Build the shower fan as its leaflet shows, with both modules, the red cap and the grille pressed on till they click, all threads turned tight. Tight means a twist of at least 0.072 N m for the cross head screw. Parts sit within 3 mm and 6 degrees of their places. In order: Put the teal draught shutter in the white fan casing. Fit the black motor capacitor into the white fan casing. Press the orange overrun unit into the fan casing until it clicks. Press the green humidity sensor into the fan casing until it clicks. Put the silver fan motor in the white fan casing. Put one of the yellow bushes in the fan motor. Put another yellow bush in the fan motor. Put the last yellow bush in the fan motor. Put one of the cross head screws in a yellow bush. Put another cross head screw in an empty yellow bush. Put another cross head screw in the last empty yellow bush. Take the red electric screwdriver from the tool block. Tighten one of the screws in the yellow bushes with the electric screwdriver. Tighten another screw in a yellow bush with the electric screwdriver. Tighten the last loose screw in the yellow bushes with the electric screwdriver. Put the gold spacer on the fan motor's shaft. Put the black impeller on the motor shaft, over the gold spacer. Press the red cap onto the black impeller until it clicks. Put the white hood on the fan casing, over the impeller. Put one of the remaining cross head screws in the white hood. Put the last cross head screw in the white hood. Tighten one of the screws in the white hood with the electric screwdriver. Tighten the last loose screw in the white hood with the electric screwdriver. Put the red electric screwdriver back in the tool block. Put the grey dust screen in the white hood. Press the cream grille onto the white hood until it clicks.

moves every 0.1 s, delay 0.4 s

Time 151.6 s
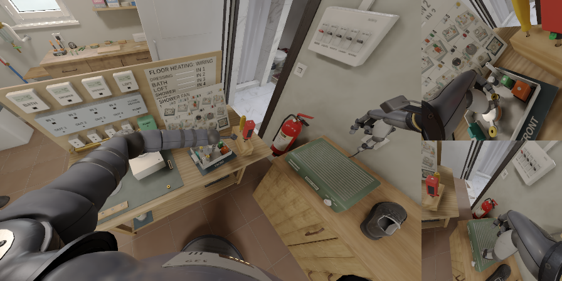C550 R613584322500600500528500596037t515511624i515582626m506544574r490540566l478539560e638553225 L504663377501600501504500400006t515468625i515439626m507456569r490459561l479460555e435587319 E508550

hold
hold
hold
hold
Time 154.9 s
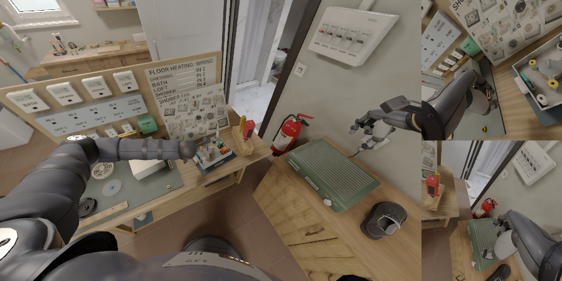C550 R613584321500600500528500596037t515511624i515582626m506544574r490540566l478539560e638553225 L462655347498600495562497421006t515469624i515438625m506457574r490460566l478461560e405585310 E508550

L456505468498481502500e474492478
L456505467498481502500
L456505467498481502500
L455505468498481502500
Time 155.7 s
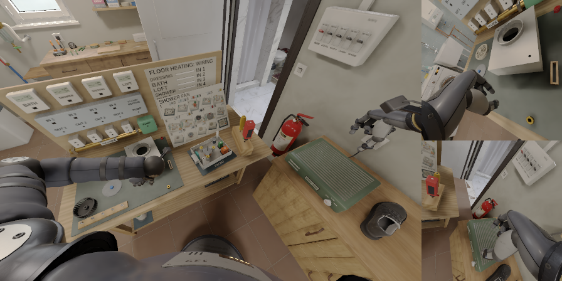C550 R613584322500600500528500596037t515511624i515582626m506544574r490540566l478539560e638553225 L424660318498599488594498467007t515469624i515438625m506457574r490460566l478461560e381582290 E508550

L469503478498487502500
L478502484499491501500
L489501492499495500500
hold
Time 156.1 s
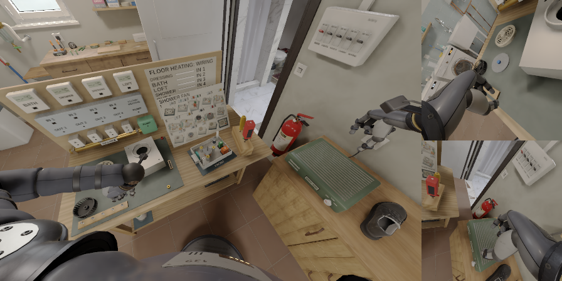C550 R613584322500600500528500596037t515511624i515582626m506544574r490540566l478539560e638553225 L405661305500599484600499493007t515469624i515438625m506457574r490460566l478461560e372575278 E508550

L500500501
hold
hold
hold
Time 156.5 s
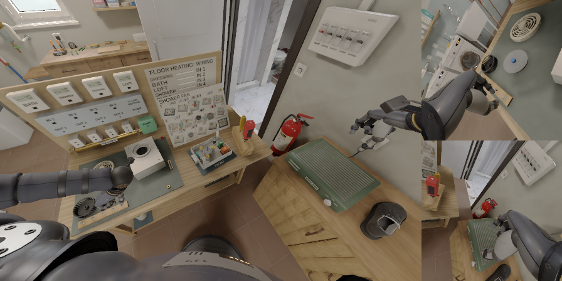C550 R613584322500600500528500596037t515511624i515582626m506544574r490540566l478539560e638553225 L397662299501598483600500505007t515469624i515438625m506457574r490460566l478461560e368570272 E508550

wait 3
L499508499
L498515499
L498518500
L499517500
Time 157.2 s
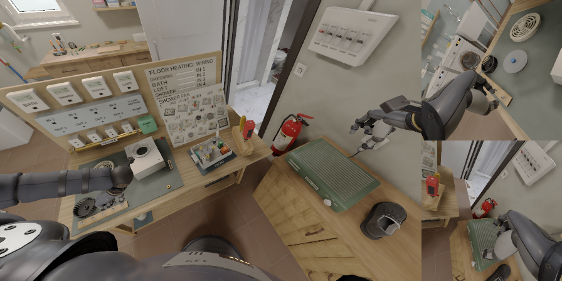C550 R613584322500600500528500596037t515511624i515582626m506544574r490540566l478539560e638553225 L397662299501598482600500505007t515469624i515438625m506457574r490460566l478461560e368570272 E508550

L500513500
L500509499e503503505
L501505499
hold
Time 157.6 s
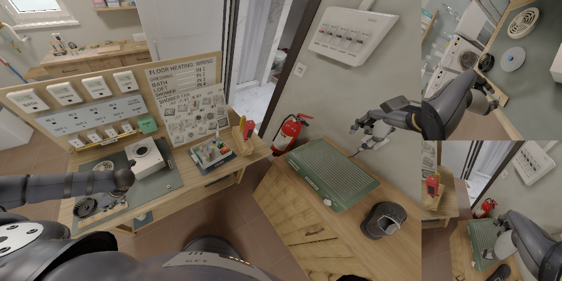C550 R613584322500600500528500596037t515511624i515582626m506544574r490540566l478539560e638553225 L397669299501598482600500505007t515469624i515438625m506457574r490460566l478461560e369573273 E508550

hold
hold
hold
hold
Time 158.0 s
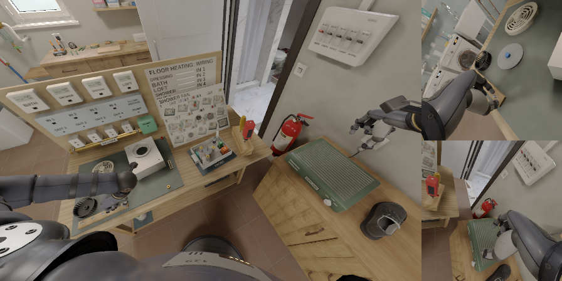C550 R613584322500600500528500596037t515511624i515582626m506544574r490540566l478539560e638553225 L397672299501598482600500505007t515469624i515438625m506457574r490460566l478461560e370575274 E508550

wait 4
L499500501t500495500i500503500
hold
Lt500495500i500504500
Lt500495500i500504500
Lt500495500i500504500
Lt500498499i500501499
Lt501498499i501502499m500500498r500500498l501500498
hold
